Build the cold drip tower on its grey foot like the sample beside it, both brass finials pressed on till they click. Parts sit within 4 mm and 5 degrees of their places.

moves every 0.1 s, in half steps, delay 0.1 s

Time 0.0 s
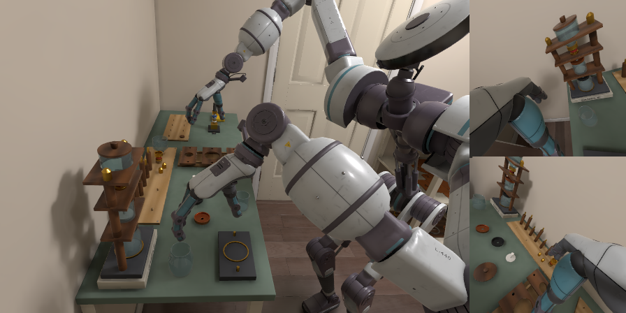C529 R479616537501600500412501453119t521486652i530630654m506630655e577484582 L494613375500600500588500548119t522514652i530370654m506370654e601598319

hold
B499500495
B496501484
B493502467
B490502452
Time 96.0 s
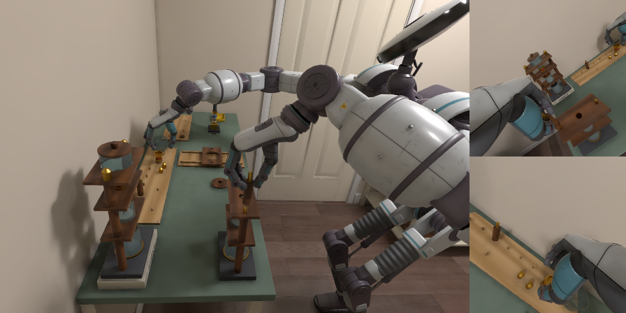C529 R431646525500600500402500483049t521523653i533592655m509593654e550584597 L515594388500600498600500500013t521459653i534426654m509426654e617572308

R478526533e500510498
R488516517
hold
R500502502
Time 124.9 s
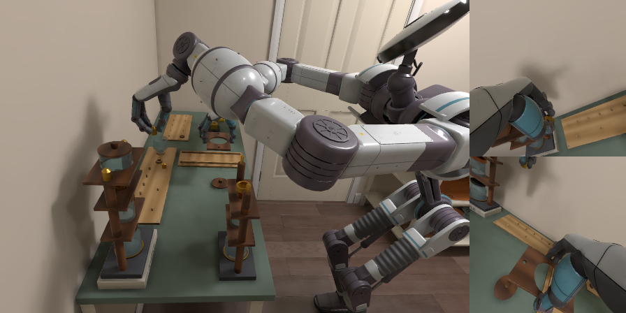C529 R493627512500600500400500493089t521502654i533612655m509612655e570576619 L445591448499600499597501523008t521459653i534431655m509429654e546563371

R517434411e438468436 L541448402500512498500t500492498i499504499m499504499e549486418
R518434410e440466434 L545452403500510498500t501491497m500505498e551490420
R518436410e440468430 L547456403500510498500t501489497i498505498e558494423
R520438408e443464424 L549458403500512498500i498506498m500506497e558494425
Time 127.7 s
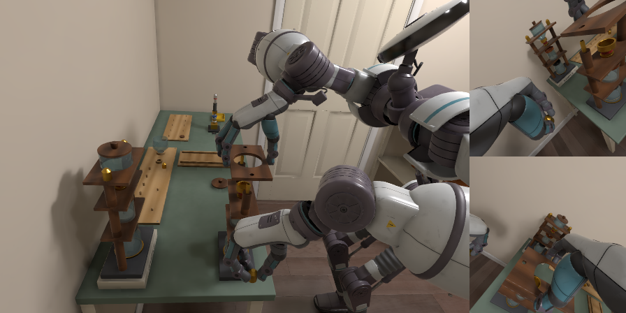C529 R515588405500600501400500492089t521502654i535612655m509612655e531541522 L518620347500600499598500482009t521459653i534431655m509429654e650574302

Lm500504498
L500500500
L500512498
L502520498
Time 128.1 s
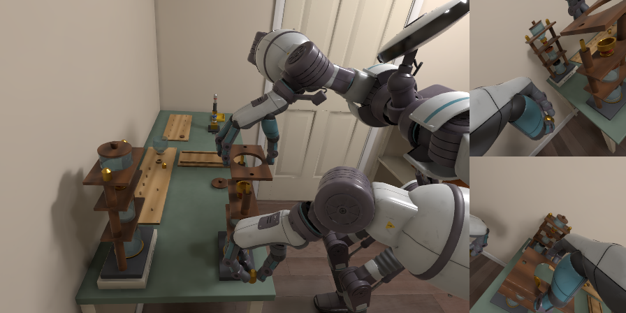C529 R515588405500600501400500492089t521502654i535612655m509612655e531541522 L518621347500600498598500482009t521459653i534431655m509429654e650574302

L502516498
hold
L500500500
hold
R500500498
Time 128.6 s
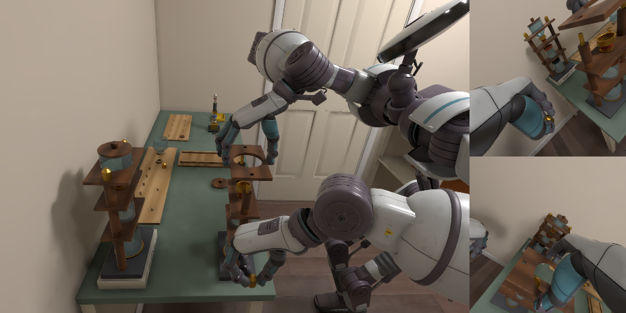C529 R515588405500600501400500492089t521502654i535612655m509612655e531541522 L518624347500600498598500482009t521459653i534431655m509429654e650574302

R497508496
R493516493500502500500
R493516495t502511501i499495500
R496512498
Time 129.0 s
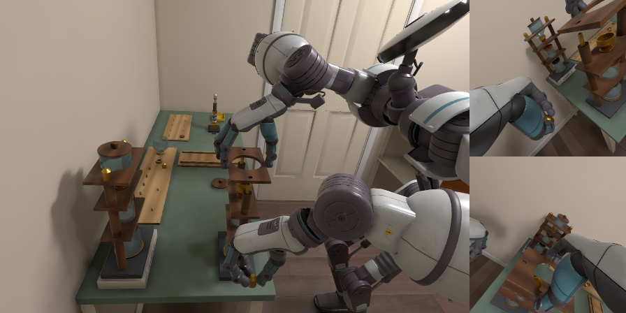C529 R514590404500600501400500493089t521502654i535612655m509612655e531542521 L518624347500600498598500482009t521459653i534431655m509429654e650574302

R500512500
R502514500
R500518500
R500520500
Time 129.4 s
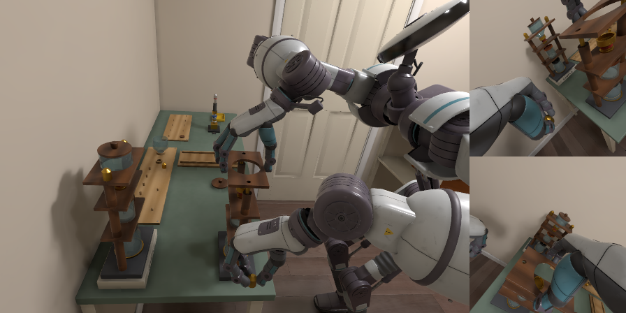C529 R514592404500600501400500493089t523502654i534612655m509612655e531544521 L518624347500600498598500482009t521459653i534431655m509429654e650574302

R500524500t499511500e498508500
R500524500e498508500
R500518502e498508502
R500516502e499504504
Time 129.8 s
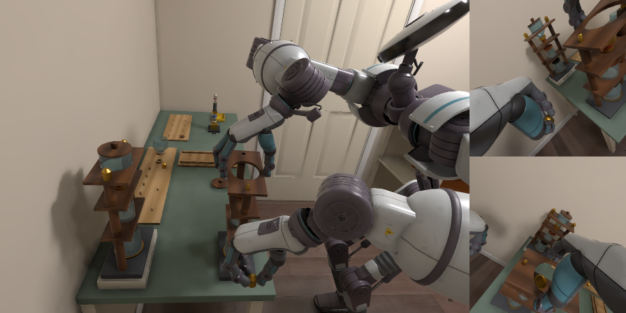C529 R514596404500600501400500493088t521502653i534612655m509611655e530546521 L519623347500600498598500482009t521459653i534431655m509429654e650573302

Rt501512500i500491500m500496499e500502502
Ri500490500m500496499
Rt501511500i499490500m500496500
Rm500497500
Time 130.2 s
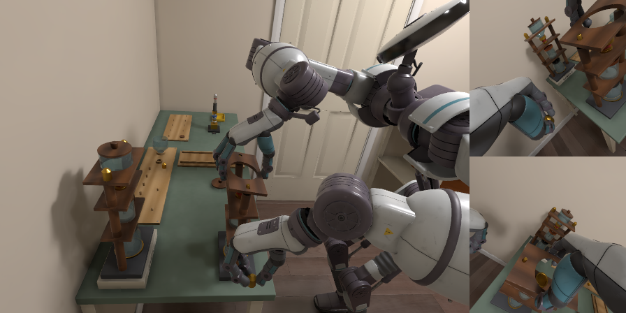C529 R513598404500600501400500493080t521506653i535609654m509604654e530547521 L518623347500600498598500482009t521459653i534431655m509429654e650574302

Rt502512500m500498500
hold
hold
R500500500499502496500
R500500502497502490500
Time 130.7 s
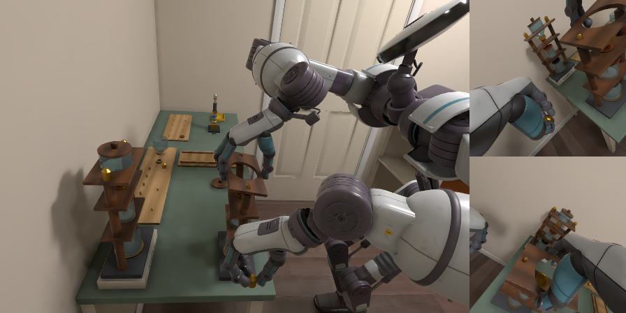C529 R513598404500600501400500493079t521506653i534609654m509603654e530547521 L518624347500600498598500482009t521459653i534431655m509429654e650574302

R498502502496504487500
R498504502496504487500
R500504502494504485500
R499504504494504485500
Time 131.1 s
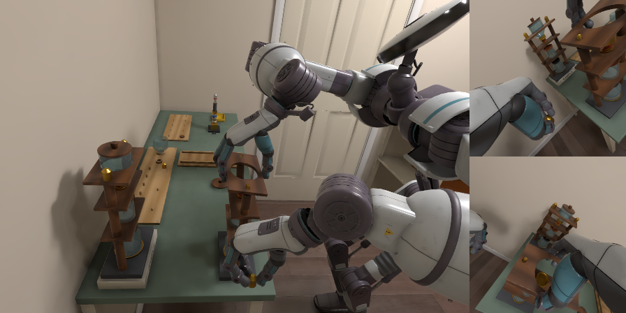C529 R514598404508600498400508496079t521506653i534609654m509603654e529549522 L518624347500600498598500482009t521459653i534431655m509429654e650574302

R498504504496504485500
R498504502496504487500
R498504502495502489500
R500506502497502492500
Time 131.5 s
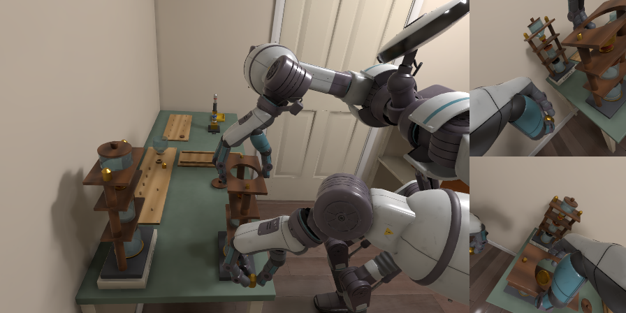C529 R514599404518598494402518498079t521506653i534609654m509603654e529553524 L518624347500600498598500482009t521459653i534431655m509429654e650574302

R500506502499502494500
R502508500
R500508500e500496502
R500508500
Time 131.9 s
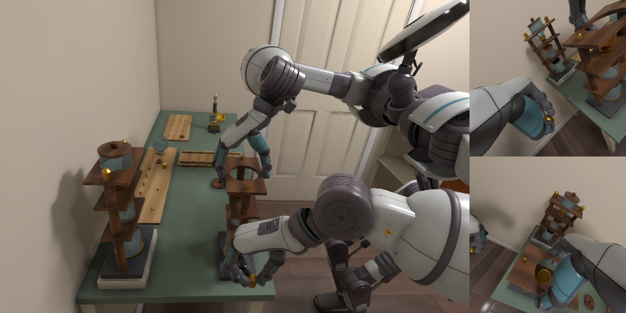C529 R514600405523597492403523499079t521506653i534609654m509603654e528556525 L518624347500600498598500482009t521459653i534431655m509429654e650574302

R500504500
R500506500
hold
hold
hold
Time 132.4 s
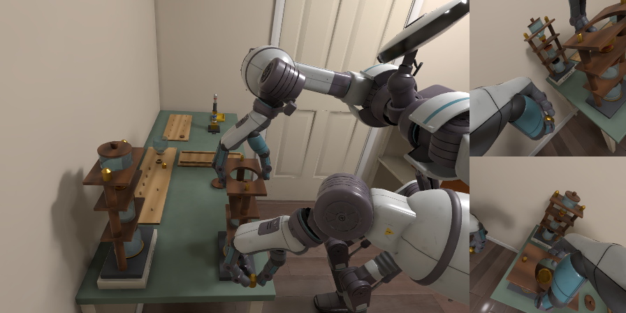C529 R514601405522597492403522499078t521506653i534609654m509602654e528555525 L519623347500600498598500482009t521459653i534431655m509429654e650574302

Rt501506500i500496500
Rt500501500i500499500
Rt500499500i500501500m500501500
hold
Ri500501500m500502500
Rt500499500i500501500m500502500
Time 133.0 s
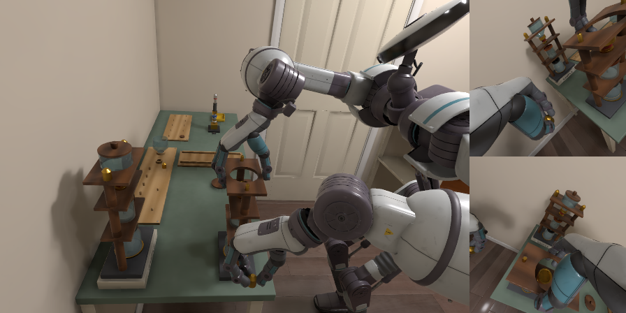C529 R514602405523597492403523499082t521504653i534610654m509603654e528555525 L518624347500600498598500482009t521459653i534431655m509429654e650574302

Rt500496500i500505500m500506500
Rt500492500i499509500m500512500
Rt500490500i499510500m500515500
Rt500490500i500509500m500514500
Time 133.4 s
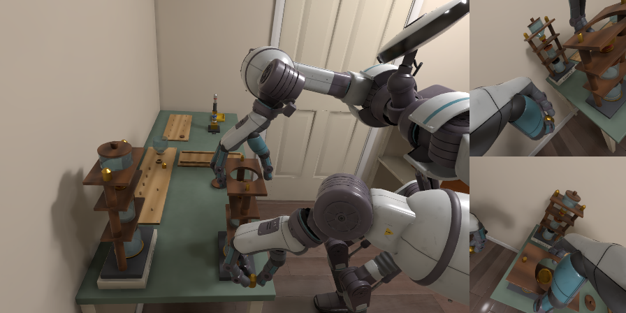C529 R514602405523597492403523499097t521498653i534618654m509613654e528555525 L518624347500600498598500482009t521459653i534431655m509429654e650574302

Rt500493500i500505501m500511501
Ri500504501
hold
Rt500501500
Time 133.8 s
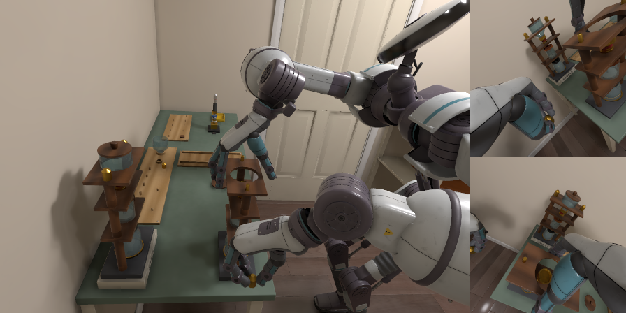C529 R514602405523597492403523499117t521489653i534627655m509626655e528555525 L518624347500600498598500482009t521459653i534431655m509429654e650574302

hold
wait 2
R500490500 L499494506
R500478500 L498488512
R500460500 L499476522500498500500
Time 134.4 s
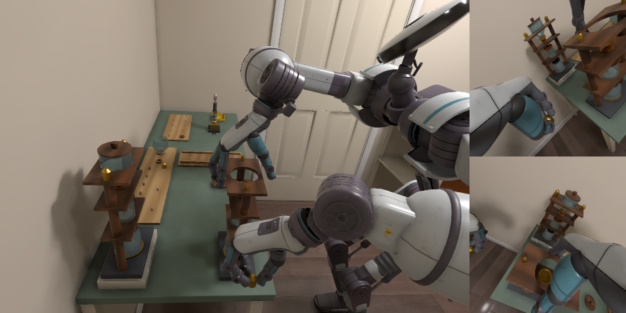C529 R514601405523597492403523499114t521490653i534625655m509626655e528555525 L518623347500600498598500482009t521459653i534431655m509429654e650574302

R500444502 L498466530500496500500
R499422504 L497452542500494500500
R495408507e512446502 L497440552500492500500
R483406524502498502500 L497430558500490500500e458494501
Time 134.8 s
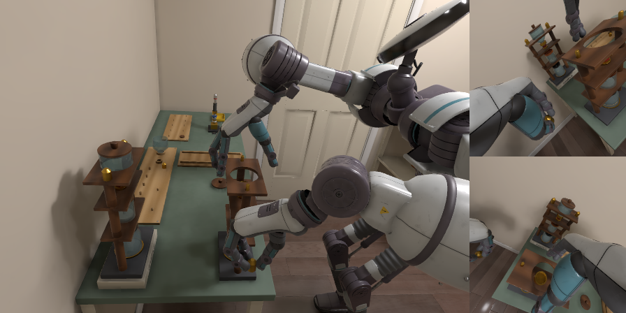C529 R514590405522597492403522499114t521490653i534625655m509626655e529550524 L518617353500600499599500484009t521459653i534431655m509429654e647574302

R468414544t500504500m500499499 L496424560500490500500t501490497m500505498e449490506
R455440567499496504500t500507500i500498499m500496499 L494420562500490500500t501489497e443488507
R443472583499496504500t500509500i500495499m500493499 L494426564500488498500t501488496i499505498m500506497
R438500591501496504500t500510500i500493499m500491500 L491428567500490498500
